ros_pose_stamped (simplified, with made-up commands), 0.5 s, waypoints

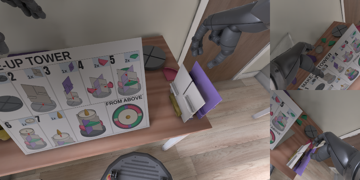R 408 -132 252, 0 0 -100, 86 52 0, 33, tips 15 23 124, 24 71 126, 6 70 125, -10 40 66, -22 39 60. L 350 261 342, 0 0 -100, -100 0 0, 96, tips 15 12 123, 21 -106 124, 4 -106 125, -13 -107 122, -28 -104 102. Base. Head 7 48. Camera 146 10 475, 54 8 -84, 12 -99 -2
right_pose: {position: {x: 0.4083, y: -0.1322, z: 0.2523}, orientation: {x: 0.492, y: 0.871, z: -0.003, w: 0.000}}
right_gripper: {position: 0.0330}
right_thumb: {thumb_x: 0.0150, thumb_y: 0.0226, thumb_z: 0.1245}
right_index: {index_x: 0.0238, index_y: 0.0709, index_z: 0.1257}
right_middle: {middle_x: 0.0060, middle_y: 0.0703, middle_z: 0.1255}
right_ring: {ring_x: -0.0101, ring_y: 0.0404, ring_z: 0.0662}
right_little: {little_x: -0.0216, little_y: 0.0386, little_z: 0.0598}
left_pose: {position: {x: 0.3498, y: 0.2612, z: 0.3423}, orientation: {x: 0.708, y: -0.707, z: 0.000, w: 0.001}}
left_gripper: {position: 0.0960}
left_thumb: {thumb_x: 0.0150, thumb_y: 0.0120, thumb_z: 0.1231}
left_index: {index_x: 0.0211, index_y: -0.1057, index_z: 0.1242}
left_middle: {middle_x: 0.0040, middle_y: -0.1062, middle_z: 0.1253}
left_ring: {ring_x: -0.0126, ring_y: -0.1069, ring_z: 0.1215}
left_little: {little_x: -0.0282, little_y: -0.1044, little_z: 0.1022}
base: {forward: 0.0000, left: 0.0000, turn_left: 0.000}
head: {pan: 0.126, tilt: 0.840}

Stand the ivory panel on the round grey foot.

right_pose: {position: {x: 0.4010, y: -0.1309, z: 0.2348}, orientation: {x: 0.200, y: 0.980, z: -0.001, w: -0.002}}
right_gripper: {position: 0.0271}
right_thumb: {thumb_x: 0.0150, thumb_y: 0.0258, thumb_z: 0.1245}
right_index: {index_x: 0.0238, index_y: 0.0675, index_z: 0.1257}
right_middle: {middle_x: 0.0060, middle_y: 0.0680, middle_z: 0.1255}
right_ring: {ring_x: -0.0100, ring_y: 0.0407, ring_z: 0.0661}
right_little: {little_x: -0.0206, little_y: 0.0386, little_z: 0.0598}
left_pose: {position: {x: 0.3498, y: 0.2611, z: 0.3423}, orientation: {x: 0.708, y: -0.707, z: 0.000, w: 0.000}}
